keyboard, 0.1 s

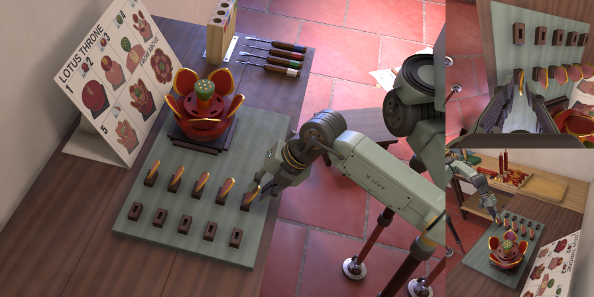R 126 871 619, -38 92 10, -89 -39 24, 22. Base. Camera 971, 4 76 64, 100 -5 0

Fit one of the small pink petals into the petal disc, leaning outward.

> a3 f6 w1
